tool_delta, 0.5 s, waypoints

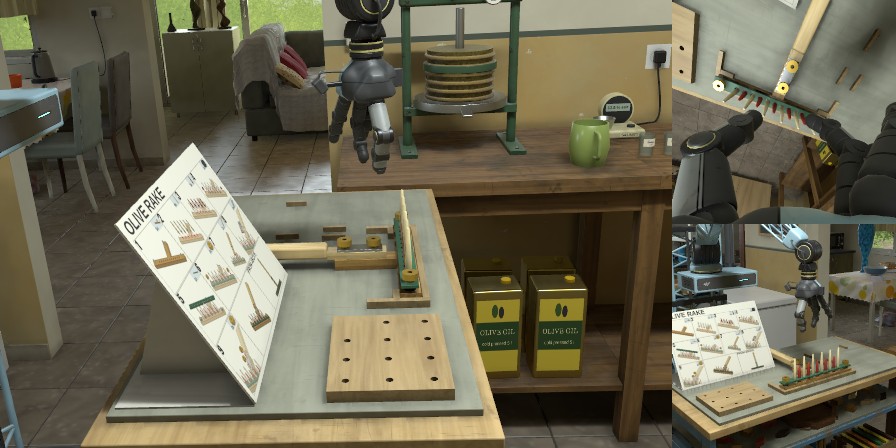R 47 334 1275, 1 100 0, -31 0 95, 57, tips 0 -41 176, 30 125 157, 0 39 178, -30 124 157. Base. Camera 565, -2 34 94, 100 5 0

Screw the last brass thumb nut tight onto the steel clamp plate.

R500499486500500499503t500498500i500500500m500501500r500499501 B500500500
